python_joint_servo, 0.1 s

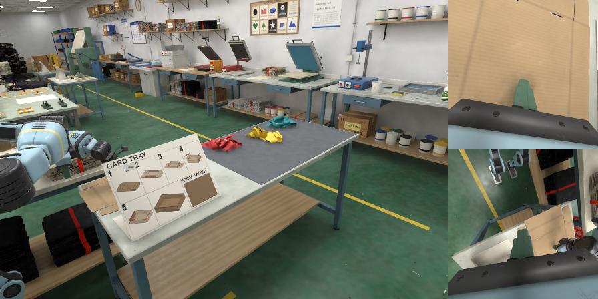R joints 107 61 -80 127 -80 80 -108, 389 -200 1026, 1 31 -95, 12 94 31, 0. L joints 92 -1 -93 48 56 -51 59, 672 -22 823, 49 -15 -86, -7 -99 13, 0. Torso joints 457. Base. Camera 282 -1254 1474, 58 71 -40, 76 -64 -5
right.servo_j([1.863, 1.066, -1.397, 2.208, -1.401, 1.397, -1.881])
right.gripper.move(0.000)
left.servo_j([1.598, -0.010, -1.626, 0.840, 0.976, -0.895, 1.024])
left.gripper.move(0.000)
torso.move(0.457)
base.move(0.000, 0.000, 0.000)

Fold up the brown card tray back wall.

left.servo_j([1.589, -0.018, -1.626, 0.819, 0.974, -0.884, 1.016])
